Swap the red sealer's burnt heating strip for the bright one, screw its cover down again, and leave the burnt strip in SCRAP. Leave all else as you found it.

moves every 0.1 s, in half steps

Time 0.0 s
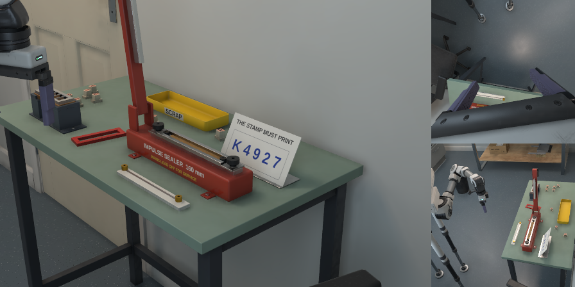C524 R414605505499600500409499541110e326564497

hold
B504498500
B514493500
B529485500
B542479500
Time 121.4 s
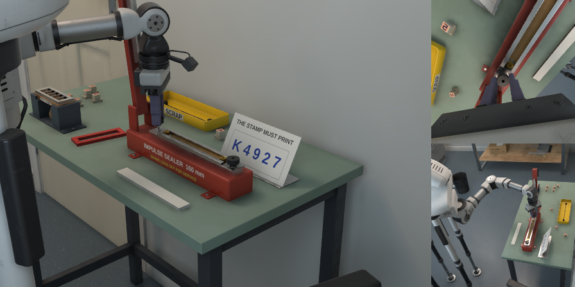C524 R467636577500600500489500401025e384584542

R500504500
R500508500
R500508500
R500508500
R500508500500506500500
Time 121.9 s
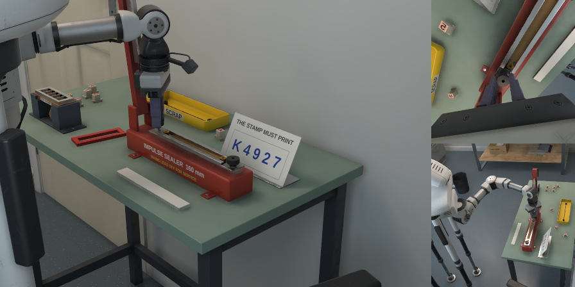C524 R467637577500600500489500401025e384585542

R500508500500534500500
R500504500500564500500
R500500500502582501500
R500500500502584501500
R500500500503586499500
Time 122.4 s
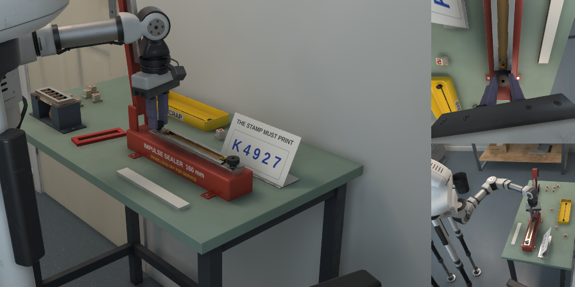C524 R467638577500600500436500423025e384587543

R500500500501586498500
R500500500503586499500
R500500500502580501500
R500494500502552501500
R500490500500522500500
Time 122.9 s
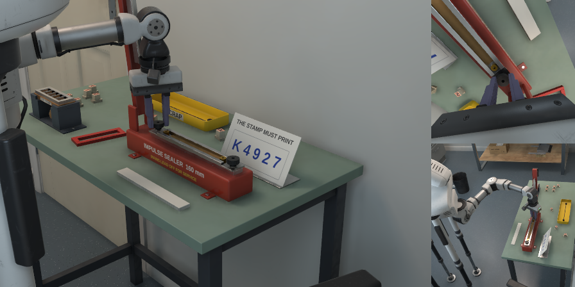C524 R467638577500600500404500472025e384588543

hold
hold
R498498499
hold
hold
hold
R500500500
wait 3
R500500500500500500511
hold
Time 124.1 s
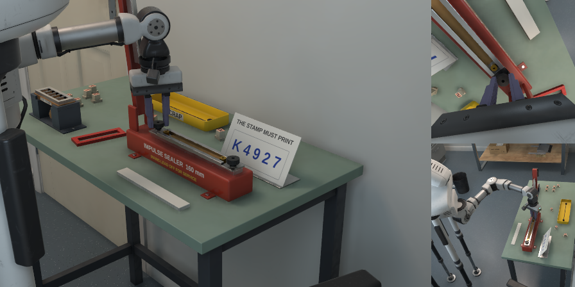C524 R467638577500600500403500474024e384588543

hold
hold
hold
R500492500502498501500
R503478499504496505500
R503476502510492511500
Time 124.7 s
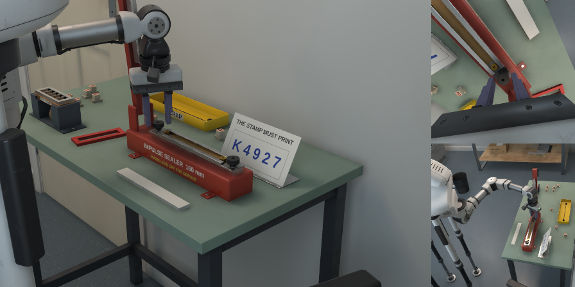C524 R467637577499600501404500473035e385587543

R506488506515488517500
R506500509517486522500
R507502507517484525500
R506504506514488518500
R503508502508494510500
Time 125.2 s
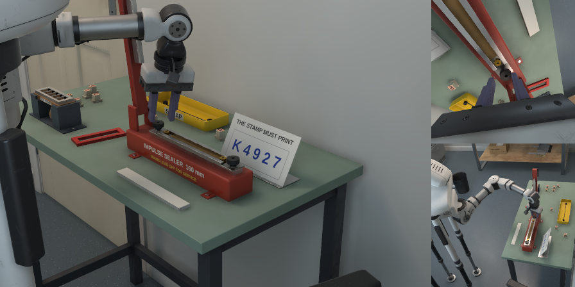C524 R469635578480597514409487461035e394580544

R499510506
R493510515
R498508522
R507508523
R512508519
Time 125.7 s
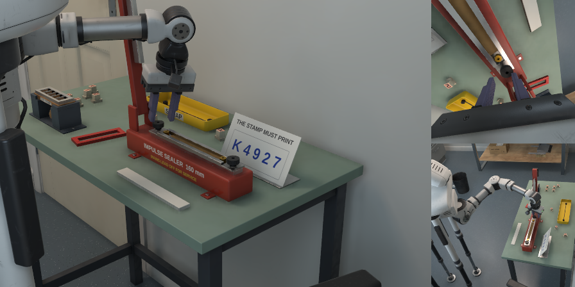C524 R469636581479597514409486460036e396580544

hold
hold
hold
R503508502
R512508500
R519510496
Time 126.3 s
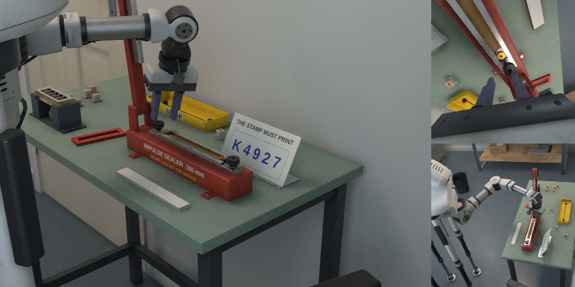C524 R470636582478597514409485460036e398580545

R522512488
R515512479
R503510476
R490512478
R482512487
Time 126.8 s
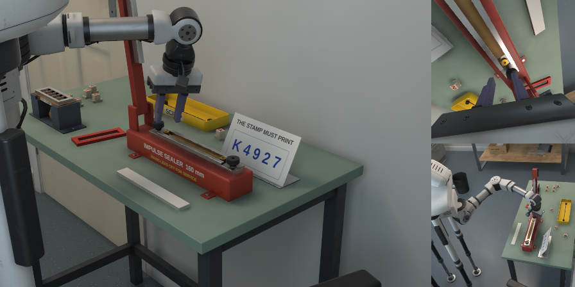C524 R472636579478596515409486461035e398580545

R478512498
R482512510
R487512520
R498512525
R511512524
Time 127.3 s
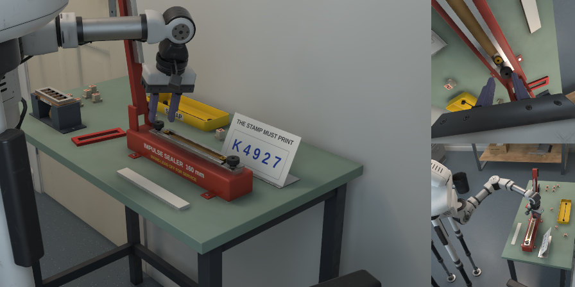C524 R469636580479597514409486461036e396580544

R520512513
R525512502
R522512488
R515512479
R503512476
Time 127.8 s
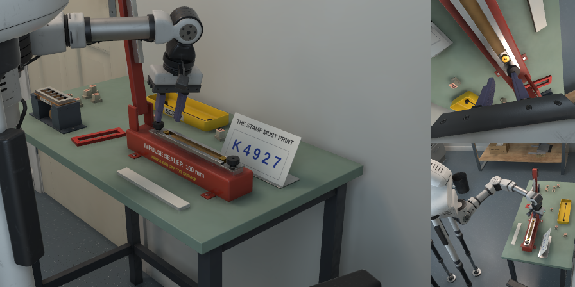C524 R472636581478596514409485460036e399580545

R492512479
R483512489
R478512498
R480512509
R487512520
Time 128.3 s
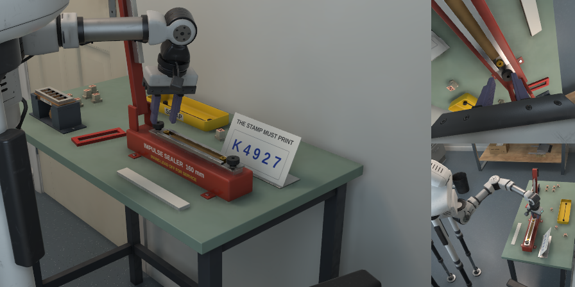C524 R469636578479597515409486461036e396580544

R498512525
R511512524
R520512513
R525512502
R522512488
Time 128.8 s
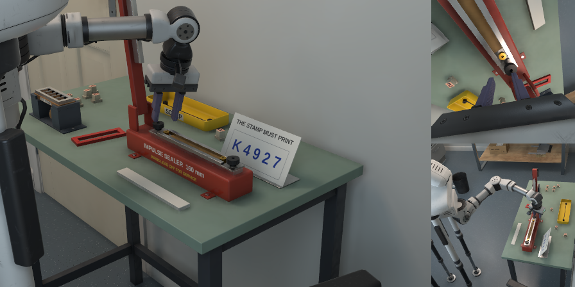C524 R470636582478597514409485460036e399580545

R515512479
R503512476
R490512478
R481512488
R478512498
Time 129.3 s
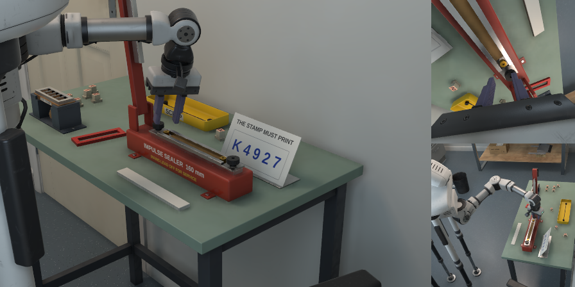C524 R471636578479597515409486461035e397579544

R481512512
R487512520
R498512525
R510512522
R520512513
